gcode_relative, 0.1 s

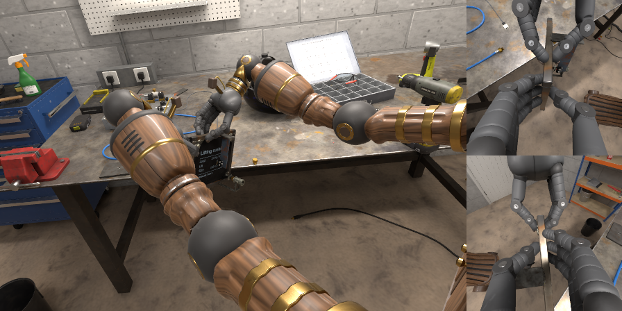R 747 -102 201, 2 83 -56, 100 3 8, 7, tips 0 -14 144, 23 6 146, 0 10 146, -23 5 146. L 742 -36 186, 7 -60 -80, -99 -11 -1, 7, tips 0 14 145, 23 -5 145, 0 -10 147, -23 -9 147. Camera 197 307 596, 61 -55 -57, -72 -68 -10

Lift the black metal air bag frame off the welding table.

T1 G91 G1 X1.3 Y-0.4 Z0.2 A0.0 B0.0 C0.0 S0.0
T2 G91 G1 X1.2 Y-0.6 Z0.0 A0.0 B0.0 C0.0 S0.0
